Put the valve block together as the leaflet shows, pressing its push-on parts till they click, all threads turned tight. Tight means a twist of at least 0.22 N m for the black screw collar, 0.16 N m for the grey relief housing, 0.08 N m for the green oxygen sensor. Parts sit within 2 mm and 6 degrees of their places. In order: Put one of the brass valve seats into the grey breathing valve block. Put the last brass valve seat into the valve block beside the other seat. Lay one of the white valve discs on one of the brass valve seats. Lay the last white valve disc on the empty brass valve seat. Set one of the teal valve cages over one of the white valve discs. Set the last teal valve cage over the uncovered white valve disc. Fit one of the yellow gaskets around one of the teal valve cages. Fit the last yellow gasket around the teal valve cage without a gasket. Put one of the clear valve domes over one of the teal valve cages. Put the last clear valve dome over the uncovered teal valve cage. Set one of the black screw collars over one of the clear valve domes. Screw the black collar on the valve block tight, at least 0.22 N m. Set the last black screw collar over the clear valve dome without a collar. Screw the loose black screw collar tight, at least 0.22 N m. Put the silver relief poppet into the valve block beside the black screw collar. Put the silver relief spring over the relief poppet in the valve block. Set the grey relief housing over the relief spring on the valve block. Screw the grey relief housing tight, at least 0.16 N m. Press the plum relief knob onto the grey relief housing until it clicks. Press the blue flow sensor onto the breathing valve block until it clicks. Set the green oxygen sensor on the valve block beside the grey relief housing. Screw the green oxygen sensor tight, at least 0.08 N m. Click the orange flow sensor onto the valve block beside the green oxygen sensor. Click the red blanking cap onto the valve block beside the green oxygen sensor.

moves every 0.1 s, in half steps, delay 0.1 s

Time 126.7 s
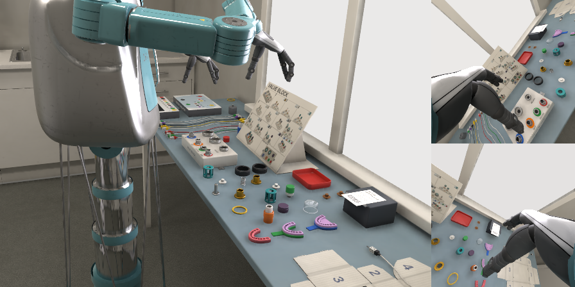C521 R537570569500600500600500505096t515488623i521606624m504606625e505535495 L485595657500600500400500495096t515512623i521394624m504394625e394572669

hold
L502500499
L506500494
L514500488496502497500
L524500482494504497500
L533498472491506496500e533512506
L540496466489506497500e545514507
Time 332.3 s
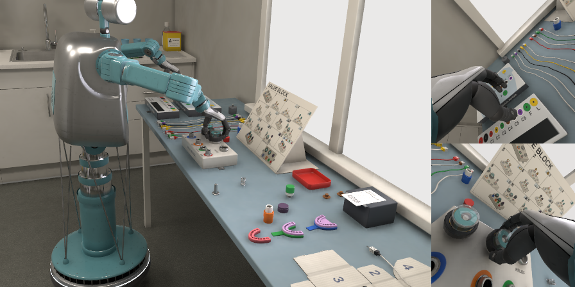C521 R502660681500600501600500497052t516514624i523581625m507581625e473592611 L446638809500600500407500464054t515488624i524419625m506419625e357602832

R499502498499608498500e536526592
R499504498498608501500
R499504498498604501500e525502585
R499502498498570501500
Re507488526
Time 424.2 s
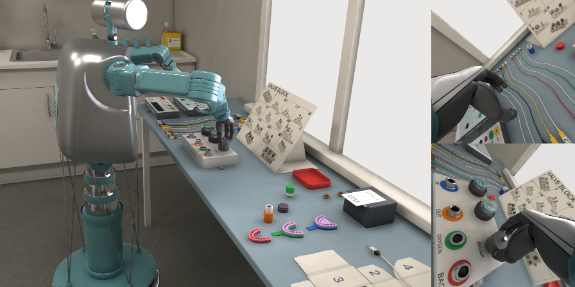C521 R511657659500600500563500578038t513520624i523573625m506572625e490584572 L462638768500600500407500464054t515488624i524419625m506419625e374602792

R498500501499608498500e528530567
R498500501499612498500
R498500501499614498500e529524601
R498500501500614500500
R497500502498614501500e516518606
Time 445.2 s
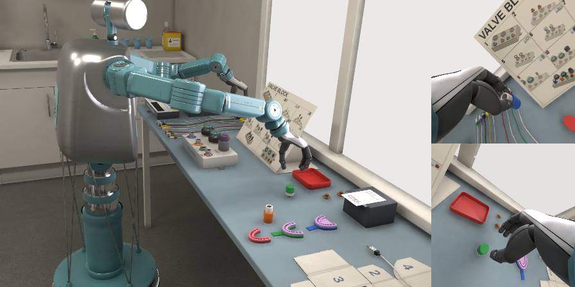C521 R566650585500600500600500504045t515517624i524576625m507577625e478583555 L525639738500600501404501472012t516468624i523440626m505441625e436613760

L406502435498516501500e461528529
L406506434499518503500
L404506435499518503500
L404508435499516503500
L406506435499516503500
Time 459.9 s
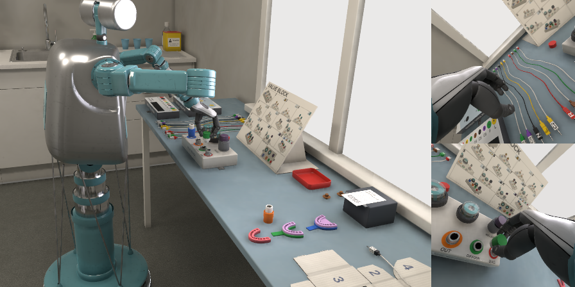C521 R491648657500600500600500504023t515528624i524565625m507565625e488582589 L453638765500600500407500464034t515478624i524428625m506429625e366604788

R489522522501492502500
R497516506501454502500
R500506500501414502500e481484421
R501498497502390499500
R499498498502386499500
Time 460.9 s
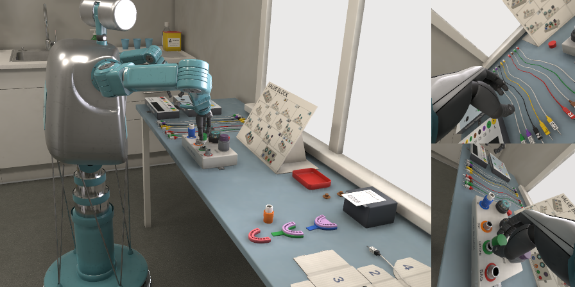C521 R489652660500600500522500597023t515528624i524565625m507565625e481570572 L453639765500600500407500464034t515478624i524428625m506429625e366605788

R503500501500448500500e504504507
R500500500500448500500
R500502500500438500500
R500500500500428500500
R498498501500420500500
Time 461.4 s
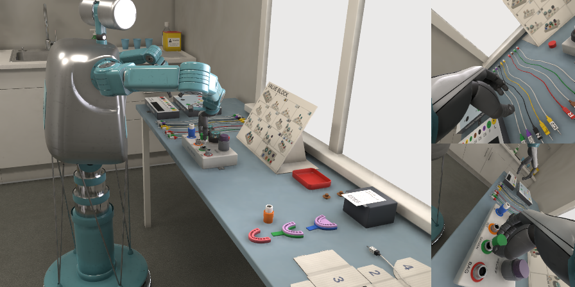C521 R490652660500600499471500596023t515528624i524565625m507565625e483578574 L453639765500600500407500464034t515478624i524428625m506429625e365604788

R498498501500406500500e522534556
R498500501500394500500
R498500501500386500500
R498500501500384500500e518512602
R500500500500386500500
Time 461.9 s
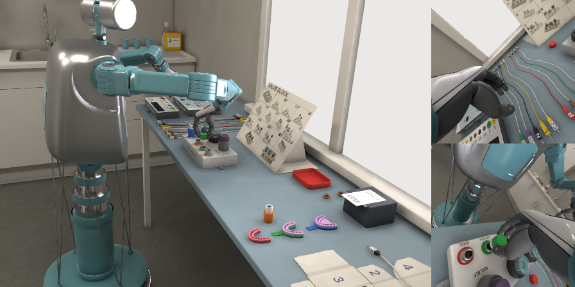C521 R490651660500600500406499533023t515528624i524565625m507565625e488585593 L453638765500600500407500464034t515478624i524428625m506429625e366604788

R500500500499386498500e505500598
R502502499499386498500
R502502499499386498500e493490582
R502500499499386498500
R502500499500392496500e492480551
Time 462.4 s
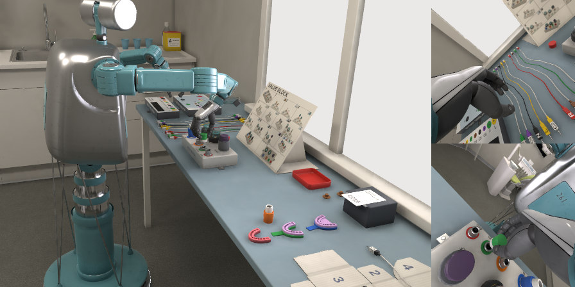C521 R490651660499600500422499437023t515528624i524565625m507565625e488584615 L453638765500600500407500464034t515478624i524428625m506429625e366604788

R500500500499430498500
R502500499499472498500
R502500499
hold
hold
hold
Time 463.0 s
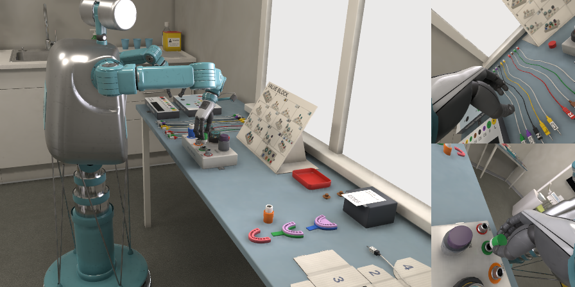C521 R490652660500600500445500416023t515528624i524565625m507565625e487583618 L453638765500600500407500464034t515478624i524428625m506429625e366604788

hold
R498502501i498492498m499489495
R499506503
R499510503
R500512500
R500516500
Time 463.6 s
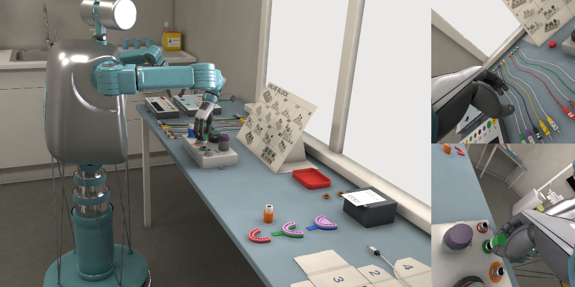C521 R490653660500600500445500416023t515528624i523566625m506565625e487584619 L453639765500600500407500464034t515478624i524428625m506429625e366604788

R500520500
R500518500
R500512500
hold
hold
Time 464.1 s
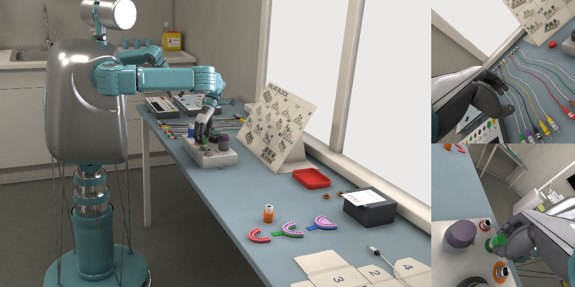C521 R490657660500600500445500416023t516528624i523566625m506565625e487586619 L453638765500600500407500464034t515478624i524428625m506429625e366604788

R500502500500544500500
R500502500500590500500e507512464
R500502500501612502500
R501502502500612500500e507508432
R502502499500612500500
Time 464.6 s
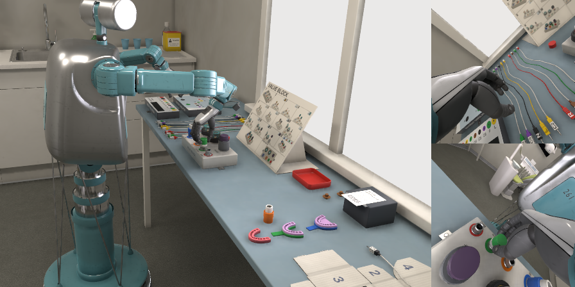C521 R490657660500600500404500471023t516528624i523566625m506565625e489588609 L453638765500600500407500464034t515478624i524428625m506429625e366604788

R502502499500614500500e501500408
R502502499501614502500
R502502499502612499500e488490397
R502502499502612499500
R502502499500612500500t499519495i499491498m500490497e478476412
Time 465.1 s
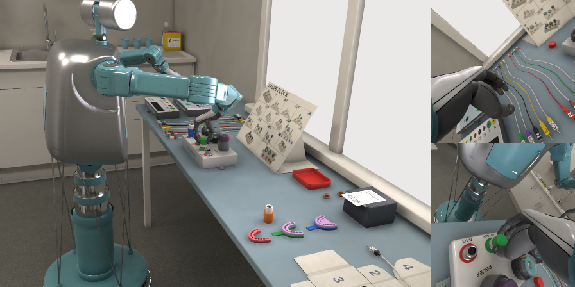C521 R490657660501600499424501566023t516528624i523566625m506565625e487587584 L453639765500600500407500464034t515478624i524428625m506429625e365604788

R502502499501602502500
R502502499502590499500e482458451
R502502499502580499500
R502502499500566500500
R501502497500556500500
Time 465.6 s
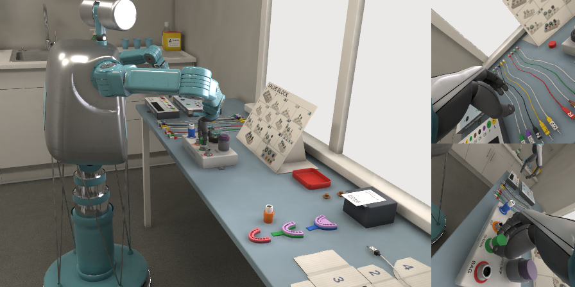C521 R490657660500600500492500600023t515528625i524565625m506565625e483576573 L453638765500600500407500464034t515478624i524428625m506429625e366605788

R501504497500552500500e495480496
R499504498500552500500
R499504498500562500500
R501504497500574500500
R501504497500586500500
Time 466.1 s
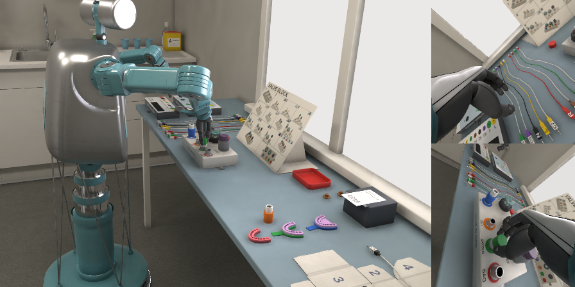C521 R489657660500600500544500590022t514528624i524565625m506565625e482580571 L453639765500600500407500464034t515478624i524428625m506429625e365604788

R501504497500598500500t502519494e517542539
R502504499500608500500
R502502499498614501500
R501502497497614499500e525534605
R499504498497614499500
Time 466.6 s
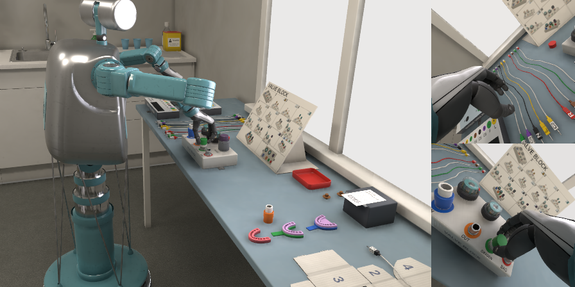C521 R490657660499600501598500517023t514528625i524565625m506565625e487590588 L453638765500600500407500464034t515478624i524428625m506429625e366604788

R499504498497614499500e511516609
R497504499498612501500e505480607
R497502499498598501500e501460591
R497502499497560499500
Rt503519494
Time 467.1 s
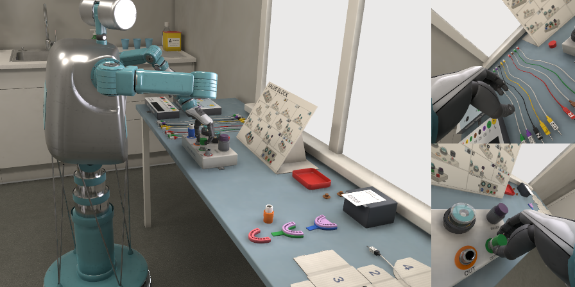C521 R490657660501600500578500437023t514528624i524565625m506565625e488588610 L453639765500600500407500464034t515478624i524428625m506429625e366604788

R499502498
hold
Rt502517495i499492498m500491496
R499502498501498502500t501508498i499496499m500496498e500490500
R499502498501494502500t499500500i500501500m500501500e500484500
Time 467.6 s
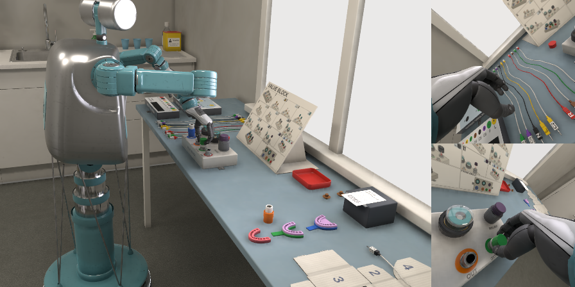C521 R490657660500600500577500436023t515527624i524565625m507565625e488587611 L453638765500600500407500464034t515478624i524428625m506429625e366604788

R500502500500492500500t500499500e501480502
R500502500498492501500t500499500i500502500m500502500e500480504
R500502500500490500500t500498500i500502500m500502500e500484500
R500500500500484500500t500496500i500504500m500504500
R500500500500456500500t500495500i500505500m500505500
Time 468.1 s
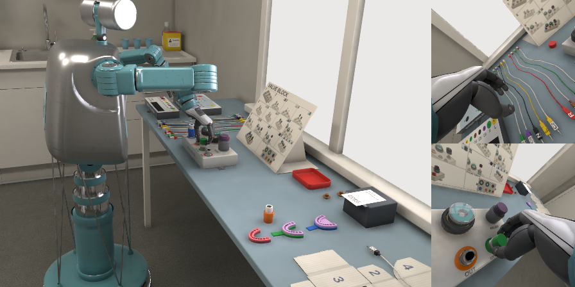C521 R489657660500600500583500444029t515524625i524569625m506568625e488583611 L453638765500600500407500464034t515478624i524428625m506429625e366604788

R500500500500420500500
R501500497500398500500t500498500i500502500
R501498497500392500500
R502500499501392502500
R500500500501392502500t500501500
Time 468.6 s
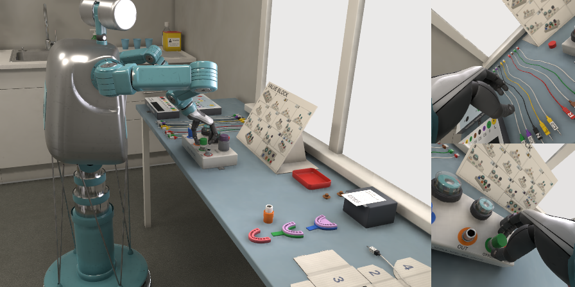C521 R490657660500600500597500525037t515521625i524572625m507572625e488578591 L453638765500600500407500464034t515478624i524428625m506429625e365604788

R500500500501390502500e475492397
R502500499500390500500
R503500498500398500500
R503500501501406502500
R501498502502418503500
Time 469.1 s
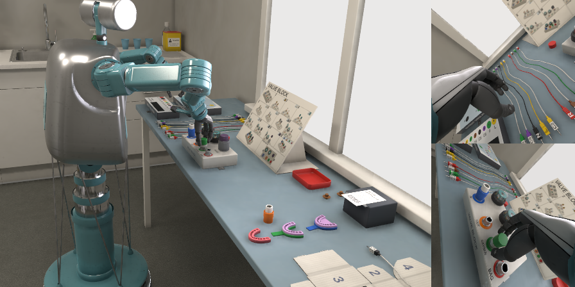C521 R489658659500600498537502593036t515522625i524572625m507572625e483570576 L453638765500600500407500464034t515478624i524428625m506429625e366604788

R504496503503444501500e498432549
R507496501503466498500e499472526
R503500501502474499500e503512496
R501500502500474500500
R498500501500474500500
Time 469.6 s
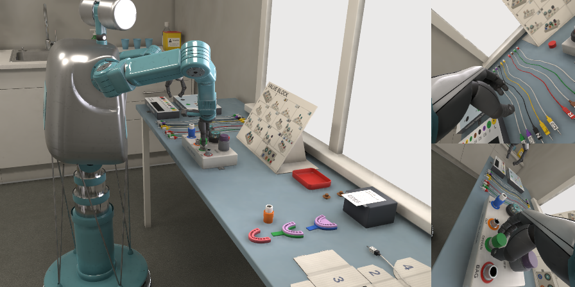C521 R490657660500600500502500600036t515522625i524572625m507572625e483565580 L453638765500600500407500464034t515478624i524428625m506429625e365604788

R498500501500474500500
R500500500500474500500
R500500500500474500500e501546481
R500500500500456500500e504566491
R500502500500428500500
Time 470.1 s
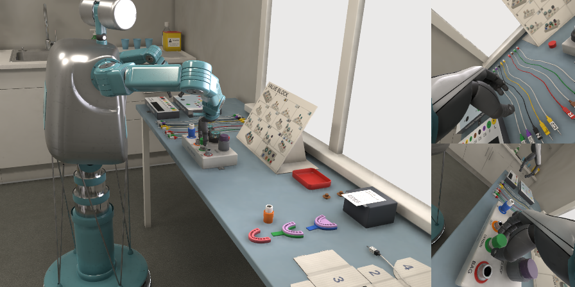C521 R490657660500600500475500597036t515522625i524572625m507572625e483578575 L453639765500600500407500464034t515478624i524428625m506429625e366604788

R500500500500406500500
R499500503500396500500
R499500503500390500500e522522588
R499500503500390500500
R501500502500390500500e512506603
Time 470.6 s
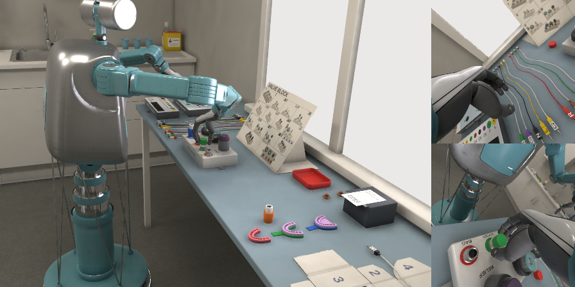C521 R490657660500600500408500539036t515522625i524572625m507572625e488588592 L453639765500600500407500464034t515478624i524428625m506429625e366605788

R500502500499390498500
R499500498499390498500e500492594
R499500498499390498500e495484585
R500500500499390498500
R500500500499390498500e489482559
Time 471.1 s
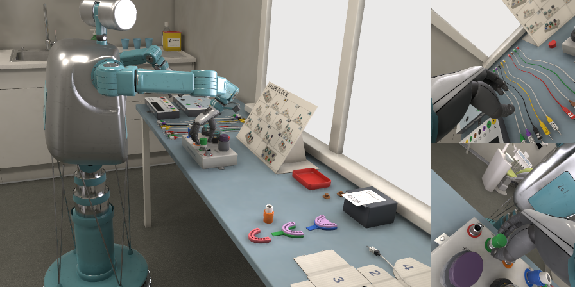C521 R490657660499600501416500445036t515522625i524572625m507572625e488587615 L453638765500600500407500464034t515478624i524428625m506429625e366604788

R500500500499410498500
R502500499499452498500
hold
hold
hold
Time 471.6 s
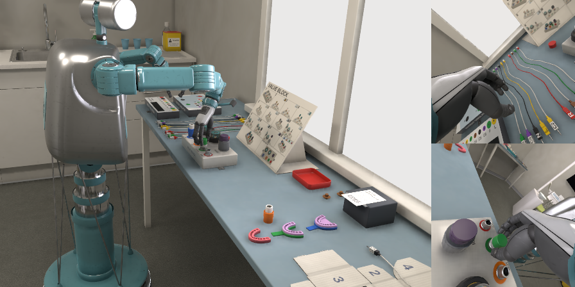C521 R490657660500600500445500416036t515522625i524572625m507572625e487585620 L453639765500600500407500464034t515478624i524428625m506429625e366604788

Rt500503500i500497500m500498500
Rt500506500i500495500m500495500
Ri500495500
Rt500505500i500495500m500495500
Rt500502500i500495500m500495500
Ri500499500m500499500
Rt500508498i499497499m500497499
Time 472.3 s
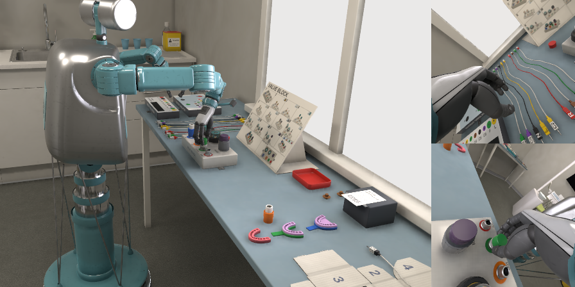C521 R490657660500600500445500416025t515527625i524567626m507567626e487585620 L453638765500600500407500464034t515478624i524428625m506429625e366604788

Rt501516495i499494498m500494497
R500500500500504500500t502521493i498490497m499491496
R500500500500540500500t502519494
R500500500500582500500t502520494i498489497m499491497e506510467
R500500500500606500500t502519494m500491497
R500500500500612500500e508508429
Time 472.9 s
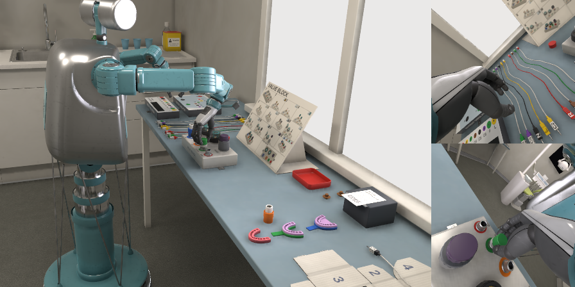C521 R490657660500600500413500451023t515529624i524566625m506566625e488587614 L453639765500600500407500464034t515478624i524428625m506429625e366604788

R500500500502612499500
R500500500500612500500e502496409
R502500499500612500500
R502500499500610500500e489488398
R502500499502610499500
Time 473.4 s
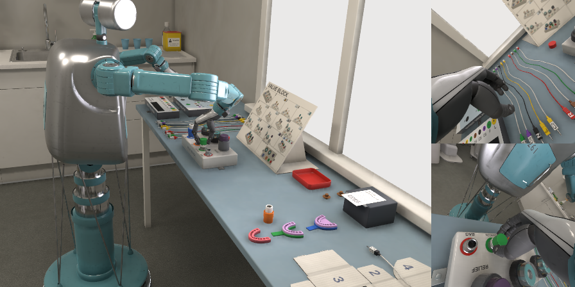C521 R490657660501600499412501548023t515529624i524566625m506566625e488586590 L453639765500600500407500464034t515478624i524428625m506429625e365604788

R502500499500610500500e479476413
R502500499501602502500
R502500499502592499500e482458451
R502500499502580499500
R503500501500564500500e493434499
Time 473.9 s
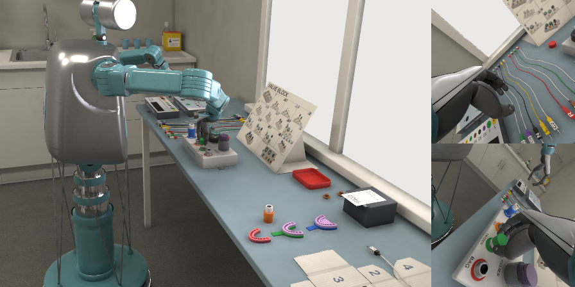C521 R490657660500600500480500598022t515529624i524566625m506566625e483578574 L453639765500600500407500464034t515478624i524428625m506429625e366605788

R502500499500550500500
R500500500500544500500e496466509
R500500500498542501500
R498500501499546503500e496548468
R497502499500562500500
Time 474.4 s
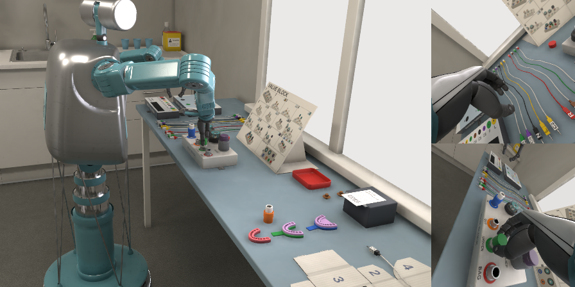C521 R490657660499600499521501598023t515528624i524566625m506566625e482573574 L453638765500600500407500464034t515478624i524428625m506429625e366604788

R501502497499582498500
R502500499499598498500
R502500499500608500500
R500500500502612499500e527536577
R500500500500614500500
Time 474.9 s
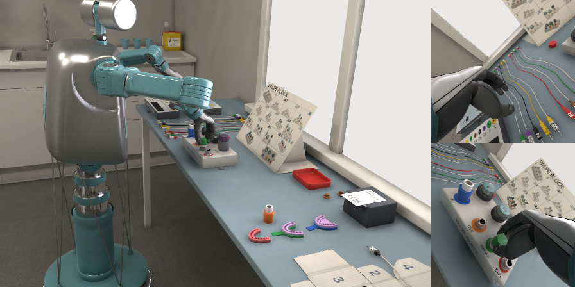C521 R490657660499600500588500548022t515529624i524566625m506566625e485588579 L453639765500600500407500464034t515478624i524428625m506429625e366604788

R500500500499614498500
R500500500497612499500e514530607
R500500500498612501500e508498608
R500500500498612501500e503466604
R500500500499584498500e499464576
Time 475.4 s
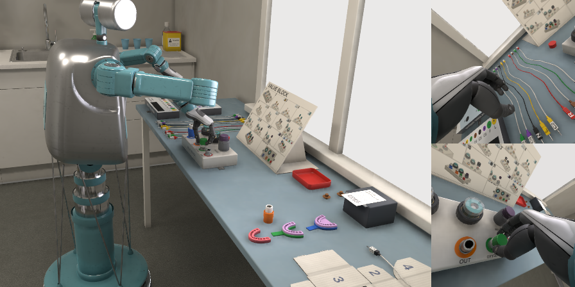C521 R489658660499600500587501451022t515528624i524566625m506565625e489590606 L453638765500600500407500464034t515478624i524428625m506429625e366604788

R500500500499542498500t501519494i499490497
hold
hold
hold
R500500500500496500500t501514496i499493498m500494498e501486502
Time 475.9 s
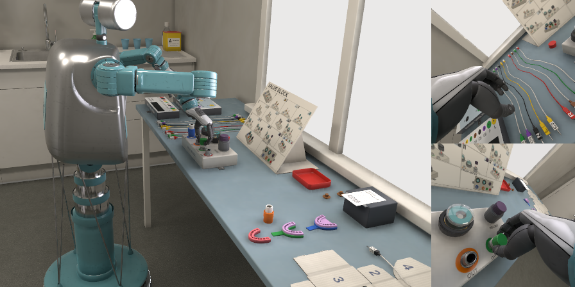C521 R489658660500600500577500436022t515528624i524566625m506566625e488588611 L453639765500600500407500464034t515478624i524428625m506429625e366604788

R500500500500494500500t500504499i500498499m500498499e501482502
R500500500500492500500t500499500i500501500m500501500e500482500
R500500500500492500500t500499500i500501500m500501500e500482500
R500500500500488500500t500498500i500502500m500502500
R500500500500478500500t500498500i500503500m500503500
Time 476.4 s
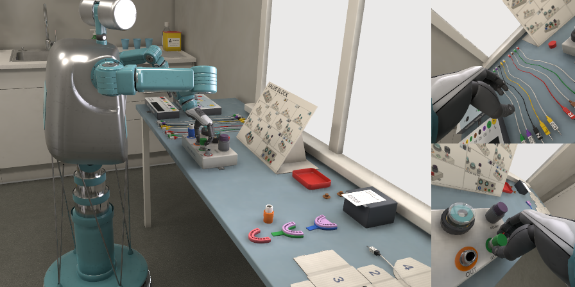C521 R489658660500600500581500442027t515526624i525568625m506567625e488584611 L453639765500600500407500464034t515478624i524428625m506429625e365604788

R502500499500444500500t500495500i500505500m500506500
R501500497500412500500m500504500
R501498497500396500500i499502500
R501500497501392502500
R502500499501390502500e485476396
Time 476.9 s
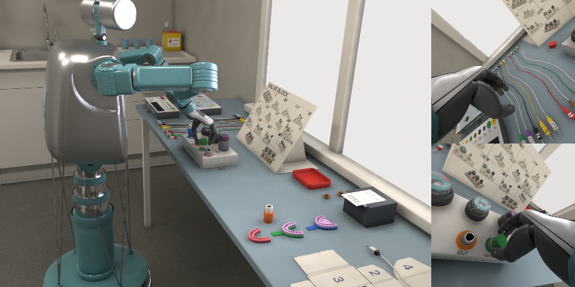C521 R490658660500600500599500511036t515521624i524572625m506572625e488579595 L453638765500600500407500464034t515478624i524428625m506429625e365604788

R500500500500390500500
R500498500500392500500e474494405
R502500499501394502500
R502500499501400502500
R501500502501406502500
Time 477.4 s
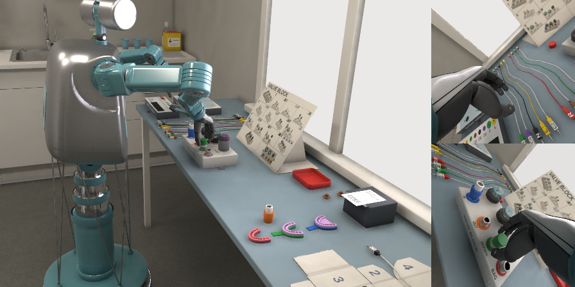C521 R489658659500600499548501588036t515521624i524572625m506572625e483573575 L453638765500600500407500464034t515478624i524428625m506429625e365604788

R503498501503426501500
R508496502503452501500e499440547
R505498502502470499500e500478525
R504500503502474499500e503512496
R500500500500474500500
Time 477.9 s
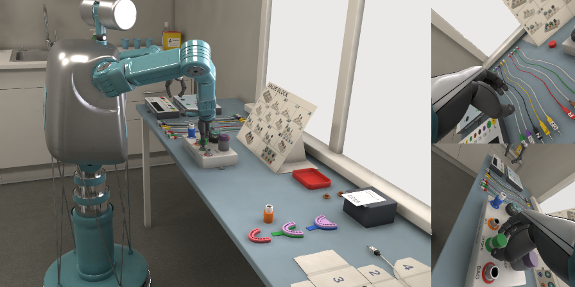C521 R490658660500600500505500600036t515521624i524572625m506572625e483563582 L453638765500600500407500464034t515478624i524428625m506429625e366604788

R498500501500474500500
R498500501500474500500
R500500500500474500500e502552478
R500500500500474500500
R500502500500452500500e504564495
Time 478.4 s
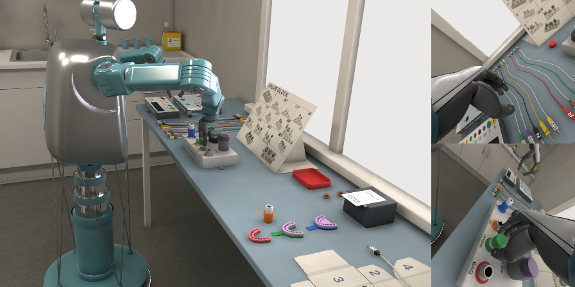C521 R490658660500600500482500598036t515521624i524572625m506572625e483576575 L453639765500600500407500464034t515478624i524428625m506429625e366605788

R501500502500422500500
R500500500500402500500
R499500503500394500500
R499500503500392500500e521518591
R498500501500390500500
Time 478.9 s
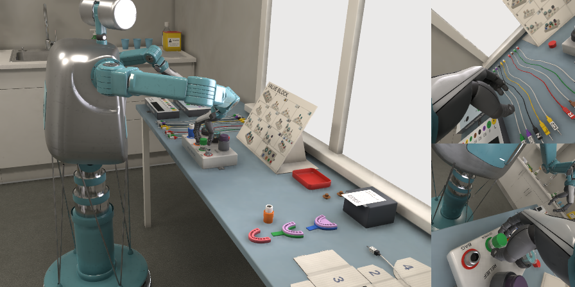C521 R490658660500600500415500553036t515521624i524572625m506572625e487588588 L453639765500600500407500464034t515478624i524428625m506429625e365604788

R500500500499390498500
R500500500499390498500e505500598
R500500500499390498500e499484597
R500500500499390498500
R500500500499390498500e491484569
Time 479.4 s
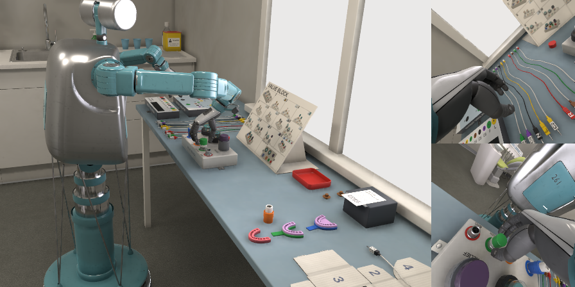C521 R490657661499600501409500459036t515521624i524572625m506572625e488588612 L453638765500600500407500464034t515478624i524428625m506429625e366604788

R499502498499392498500
R500500500499418498500
R500500500499460498500
hold
hold
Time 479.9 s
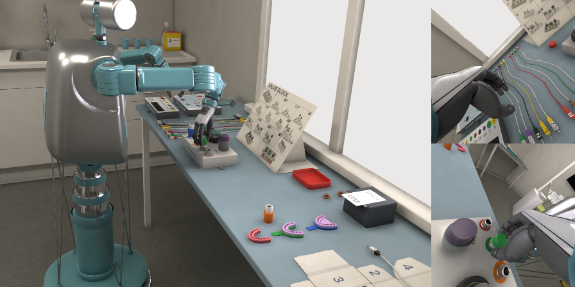C521 R490657660500600500446500416036t515521624i524572625m506572625e487586620 L453638765500600500407500464034t515478624i524428625m506429625e366604788

hold
Rt500504500i500497500m500497500
Rt500506500i500495500m500495500
Ri500495500
Rt500505500i500495500m500495500
Rt500504500i500497500m500495500
Rt500501500i500499500m500499500
Rt501508498i499496499m500497499
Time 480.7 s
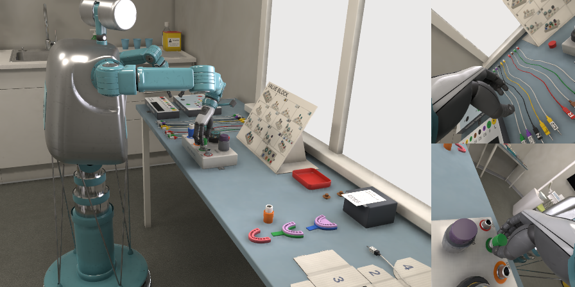C521 R490657660500600500445500416025t515527625i524567626m506567626e487586620 L453638765500600500407500464034t515478624i524428625m506429625e366604788

Rt501515496i499492498m500494497
R500500500500510500500t502519494i499490497m500491496
R500500500500548500500e503502485
R500500500500588500500t502519494i499489497m499490497
R502500499500608500500e509510447
R502500499501612502500
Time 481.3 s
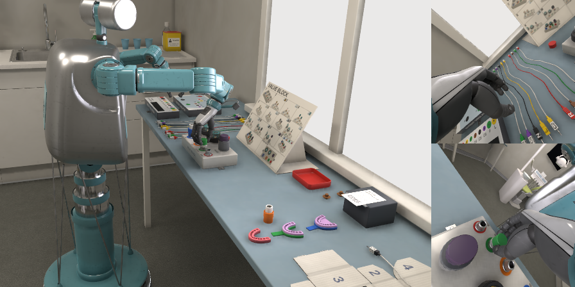C521 R490658660500600500411500455022t515529624i525566625m506565625e488587613 L453638765500600500407500464034t515478624i524428625m506429625e366604788

R502500499502612499500e507502414
R502500499500612500500
R502500499500612500500e495492402
R502500499500612500500
R502500499502612499500e482480402
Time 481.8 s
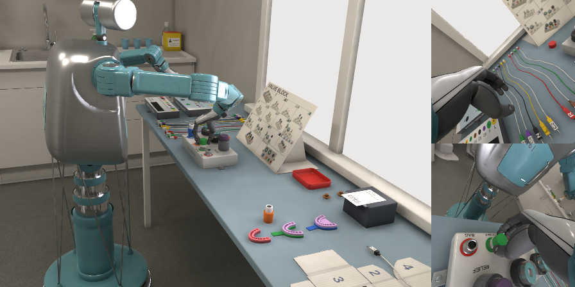C521 R490658660500600499414501552022t515529624i525566625m506565625e488587589 L453638765500600500407500464034t515478624i524428625m506429625e366604788

R502500499502608499500
R502500499502598499500
R502500499500588500500e483454457
R500500500500576500500
R500500500500560500500
